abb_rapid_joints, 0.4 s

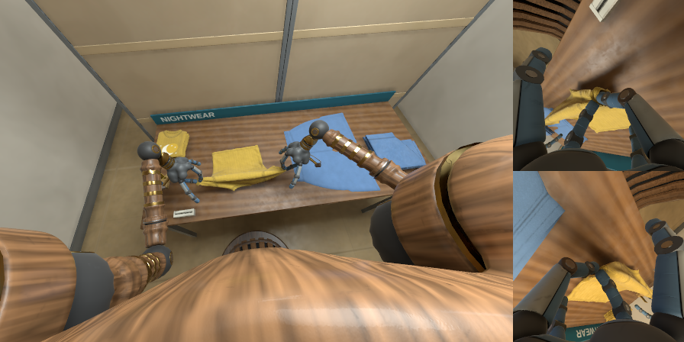R joints 79 52 -108 108 72 -80 -55, 504 -242 134, -12 41 -91, 6 91 40, 0, tips 0 -12 176, 115 0 177, 0 5 173, -116 0 177. L joints 81 13 -76 107 40 -115 -79, 505 239 134, -13 -41 -90, -5 91 -40, 0, tips 0 8 175, 115 0 177, 0 -11 176, -115 0 177. Torso joints 545. Base. Camera 98 -11 969, 44 -7 -89, -16 -99 0
T_ROB_R: MoveAbsJ [79.1,51.8,-108.0,107.8,72.4,-79.8,-55.0], vmax, fine, tool0;
T_ROB_R: g_MoveTo 0.0;
T_ROB_R: Set_thumb [0.0,-11.6,175.9];
T_ROB_R: Set_index [115.1,0.0,176.7];
T_ROB_R: Set_middle [-0.5,5.2,172.5];
T_ROB_R: Set_ring [-115.9,0.0,176.7];
T_ROB_L: MoveAbsJ [81.1,12.7,-76.5,107.3,39.8,-115.5,-78.6], vmax, fine, tool0;
T_ROB_L: g_MoveTo 0.0;
T_ROB_L: Set_thumb [0.0,8.1,175.4];
T_ROB_L: Set_index [115.0,0.1,177.2];
T_ROB_L: Set_middle [-0.2,-11.1,175.8];
T_ROB_L: Set_ring [-115.3,0.1,177.1];
Set_torso [545.5];
Set_base [0.0,0.0,0.0];

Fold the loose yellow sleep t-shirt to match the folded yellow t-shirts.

T_ROB_R: MoveAbsJ [79.3,51.2,-108.7,106.8,71.5,-78.8,-55.9], vmax, fine, tool0;
T_ROB_R: Set_thumb [0.0,9.7,160.6];
T_ROB_R: Set_index [115.9,0.0,176.4];
T_ROB_R: Set_middle [-0.3,-20.7,151.4];
T_ROB_R: Set_ring [-115.8,0.0,176.6];
T_ROB_L: MoveAbsJ [85.0,13.8,-81.4,106.6,40.7,-112.8,-78.7], vmax, fine, tool0;
T_ROB_L: Set_thumb [0.0,-12.2,160.4];
T_ROB_L: Set_index [115.1,0.1,177.1];
T_ROB_L: Set_middle [0.3,20.7,150.6];
T_ROB_L: Set_ring [-115.4,0.1,177.1];
Set_base [0.0,-0.2,0.0];
